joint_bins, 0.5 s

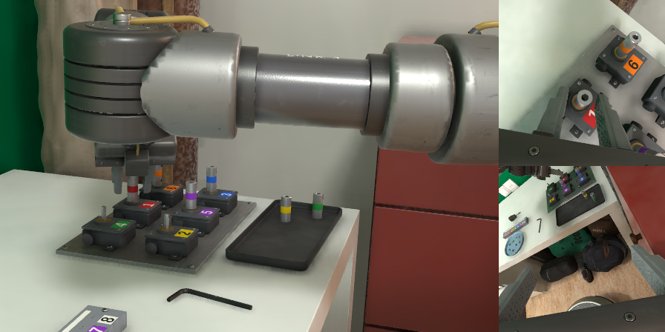R joints 97 18 -59 105 -65 17 -59, 452 78 1020, -8 81 -59, 93 -16 -34, 110. L joints 86 104 -83 95 -56 -8 -78, 396 757 789, 56 23 -80, 39 -92 0, 32. Torso joints 513. Camera -583 427 1098, 95 15 -26, 16 -99 3

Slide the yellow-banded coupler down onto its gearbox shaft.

128 128 128 128 128 128 128 255 133 122 174 136 78 133 131 74 128
